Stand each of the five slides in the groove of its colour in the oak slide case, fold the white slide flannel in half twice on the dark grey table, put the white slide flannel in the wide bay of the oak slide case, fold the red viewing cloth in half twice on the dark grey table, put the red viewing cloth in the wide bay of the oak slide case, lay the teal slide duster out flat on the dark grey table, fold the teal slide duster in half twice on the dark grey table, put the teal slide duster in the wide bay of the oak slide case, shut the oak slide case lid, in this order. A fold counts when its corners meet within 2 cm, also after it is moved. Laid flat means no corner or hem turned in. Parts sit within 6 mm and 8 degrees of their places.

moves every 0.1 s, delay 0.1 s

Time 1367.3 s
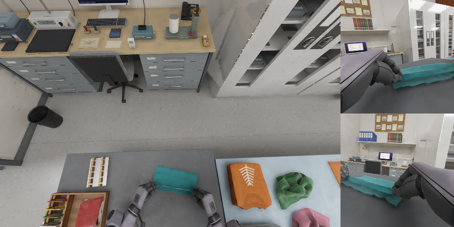C566 R533725221441566546506446584000t514540625i520548625m505548625r488543556l472540551e573634152 L476724228563566541497554416000t513458625i521451625m505451626r488457555l472460551e436637150

hold
hold
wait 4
R500500499t503520492i499492497m500493496r500500501 Lt504481492i499508497m500509494r500500501
R500500498499500500500t502507497i500505501m500504499r500498505l500498504 Lt502495497i500498500m500498497r500501505l500502504
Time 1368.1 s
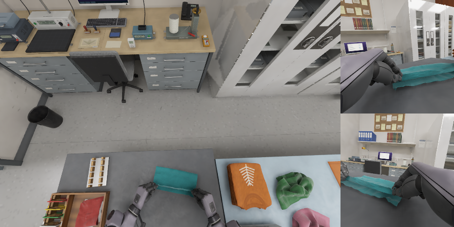C566 R533725221441566547506446584000t514540625i520548625m505548625r488543556l472540551e572634152 L476724228563567541497554416000t513458625i521451625m505451626r488457555l472460551e436637150

Rt501493499i501513501m500514500r501496507l500499504 L499500499499500500500t502509500i501488501m500488499r500500507l500501504
R500499499499500500500t501489500i502516501m500516501r500498507l501498506 L499500498498500500500t501513500i501486501m500486500r500502508l501502506
R500499499499500500500t501488500i501512498m500513501r500500506l500499505 Lt500515500i501485501m500487500r500502506l500501505
R500499499498500500500t500493500i501508499m500505500 L500500499499500500500t500507500i501493499m500494500
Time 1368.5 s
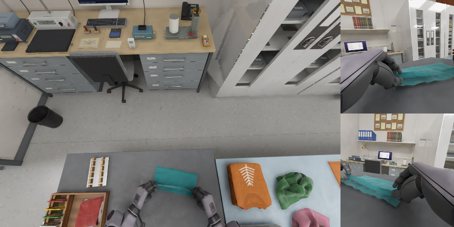C566 R533725220441567546506447585014t515532625i522561626m505562625r489540564l473538557e572633151 L476724227563567540497553415014t515467624i522439626m505438625r489459564l473462557e436637150

Rt500498500i500503500m500501500 L500499499498500500500i500498499m500499500l500500502
R500500499499500500500 L500499499i500501499
R499500498499500500500 L500499499499500500500
R499499498499500500500 L500500499499500500500
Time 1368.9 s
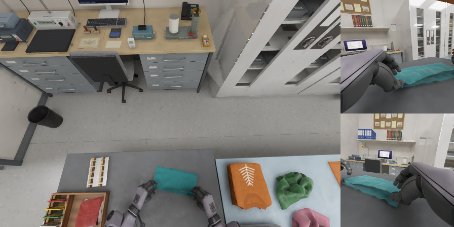C566 R533724219441568544506449586022t515528625i522565625m505565625r489540566l473538559e573632150 L476724227563568538497551414022t515472624i522435625m505435625r489460566l473462560e436636149

R500499499499500500500 L500500499
hold
hold
hold
R500500498 L500500498
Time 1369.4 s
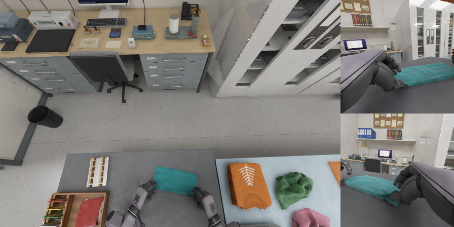C566 R533724219441568544506450586022t515528625i522565625m505565625r489540566l473538559e573632149 L476724227563568538497551414021t515472624i522435625m505435625r489460566l473462560e436636149

R500500495499499500500 L500500495499500500500
R499500493 L499500494
R499500494 L499499494
R499500495 L499499495499500500500
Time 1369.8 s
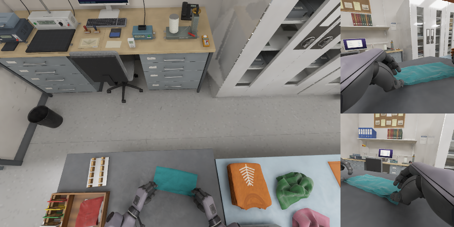C566 R533724217441569542505451587022t515528625i522565625m505565625r489540566l473538559e573631149 L476724225563569537497550413021t515472624i522435625m505435625r489460566l473462560e435635148

R500500494499499501500 L500500494
R500500493 L500500494
R500500494499499500500 L500500494
R500500494 L499499495499500500500
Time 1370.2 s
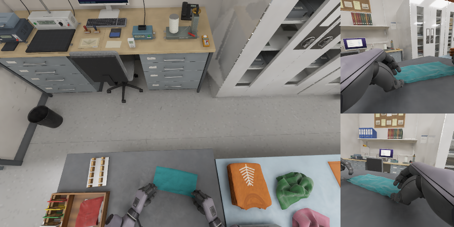C566 R533724215440568541505452587022t515528625i522565625m505565625r489540566l473538559e573630148 L476724223563569537497549413021t515472624i522435625m505435625r489460566l473462560e435634146

R500500494 L499499495
R500500494500499500500 L499500495
R499500494499499500500 L499500494
R500501494 L500500494499500500500
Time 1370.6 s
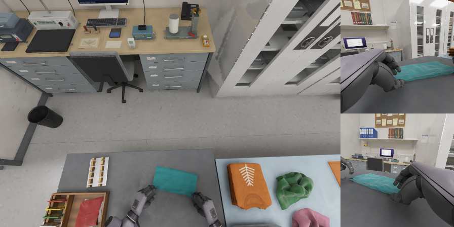C566 R533724212440569540504452588022t515528625i522565625m505565625r489540566l473538559e573629147 L475723220563569536497548412021t515472624i522435625m505435625r489460566l473462560e435633145

R500501495 L500500494
R500500497
hold
R500500500500499500500
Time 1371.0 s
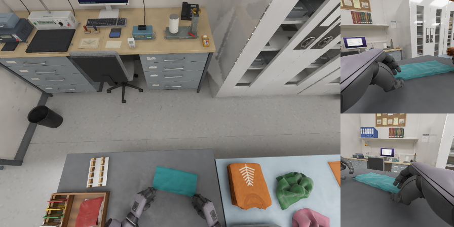C566 R533724210440569539504453588022t515528625i522565625m505565625r489540566l473538559e573629147 L475723218562570535497547412021t515472624i522435625m505435625r489460566l473462560e435632144

R500500500
hold
hold
hold
R500496500499500500500 L499496500499499500500
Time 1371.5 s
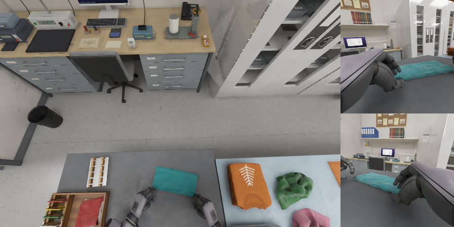C566 R533724210439569539503453588022t515528625i522565625m505565625r489540566l473538559e573629147 L475723218563570535497547412021t515472624i522435625m505435625r489460566l473462560e435632144

R500491501498499500500 L499493500499498500500
R500488501498498500500 L498492499499497500500
R500487502498498500500 L498491499499496500500
R499487503498498500500 L497490500499496500500
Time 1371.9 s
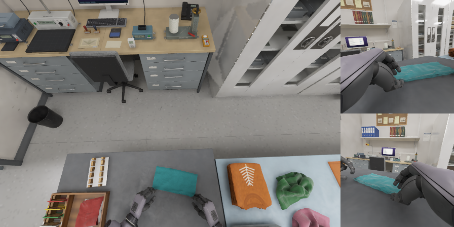C566 R533721210439570536501455589022t515528625i522565625m505565625r489540566l473538559e575626144 L475721218562570536499546411021t515472624i522435625m505435625r489460566l473462560e434630142

R499486505498498500500 L496491500499495500500
R499487506498498500500 L496492502499495500500
R499488506498498500500 L496492503499496500500
R499489506499498500500 L496493503500497500500
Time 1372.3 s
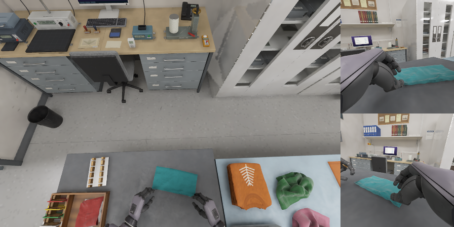C566 R532716212438571532499458591022t515528625i522565625m505565625r489540566l473538559e577622141 L473717218559571539505545411021t515472624i522435625m505435625r489460566l473462560e434627139

R499491506499499500500 L496494503500497500500
R500494504
hold
R500500500 L500500500
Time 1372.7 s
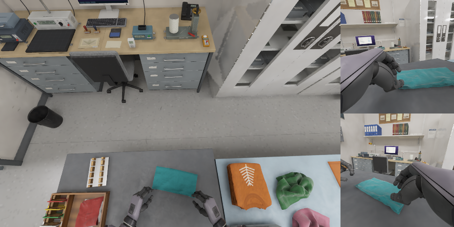C566 R532712214437572530497459591022t515528625i522565625m505565625r489540566l473538559e578620139 L472715220557571541509544411021t515472624i522435625m505435625r489460566l473462560e433625137

hold
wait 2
B500496500
B500484501
B501470501
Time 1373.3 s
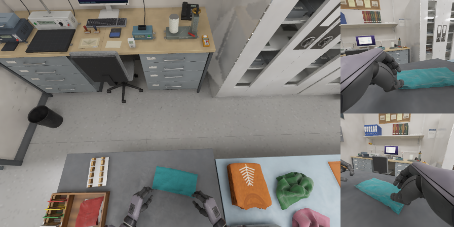C566 R532712214437572530497459591022t515528625i522565625m505565625r489540566l473538559e579620139 L472715220557571541509544411021t515472624i522435625m505435625r489460566l473462560e434625137

B501462502
B500468502
L498500500 B500482501
hold
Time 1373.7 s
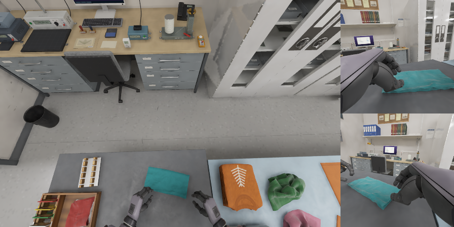C566 R535712217438572530498459591022t515528625i522565625m505565625r489540566l473538559e580620142 L475715223558571540508544411021t515472624i522435625m505435625r489460566l473462560e435625140

hold
hold
hold
hold
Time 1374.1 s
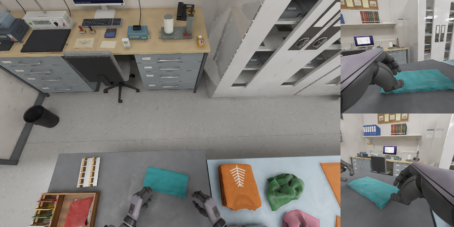C566 R531714214437572530497459591022t515528625i522565625m505565625r489540566l473538559e578622140 L471717220557571541509544411021t515472624i522435625m505435625r489460566l473462560e433627138

hold
Lt498513500i500495500m500504501
Lt497518501
Li501494500m500504500
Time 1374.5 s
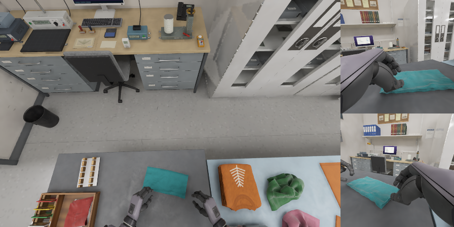C566 R531714215437572530497459591022t515528625i522565625m505565625r489540566l473538559e578622140 L471717220557571541509544411024t515474624i522434625m505436626r489460566l473462560e433627138

Lt498510501i501493500m500505499
Lt499508500i501493500
Lt499508500i501493500
Lt499508500i500495500
